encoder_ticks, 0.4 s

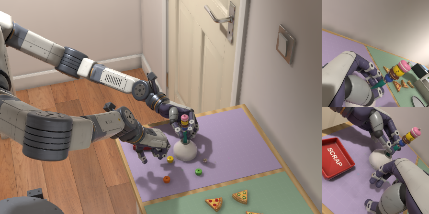R joints -42 118 19 125 52 -32 67, 486 -293 844, 0 1 -100, 98 22 0, 32, tips 15 24 124, 24 70 126, 6 71 125, -10 40 65, -22 39 59. L joints 51 -2 -62 64 80 -17 45, 602 -263 876, -20 -96 -21, -98 20 -1, 6, tips 15 -35 124, 24 -55 126, 5 -57 125, -10 -43 56, -22 -42 51. Torso joints 601. Camera 179 -1392 1973, 23 74 -63, 95 -30 -1
1570,3393,2264,3471,2635,1681,2812,32,15,24,124,24,70,126,6,71,125,-10,40,65,-22,39,59,2624,2030,1347,2780,2954,1856,2557,6,15,-35,124,24,-55,126,5,-57,125,-10,-43,56,-22,-42,51,601

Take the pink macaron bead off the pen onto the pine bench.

1723,3510,2249,3392,3042,1715,2528,32,15,23,124,24,71,126,6,71,125,-10,40,65,-22,39,59,2624,2029,1347,2778,2954,1857,2556,0,17,-53,118,22,-45,121,5,-50,122,-11,-43,56,-22,-42,51,601
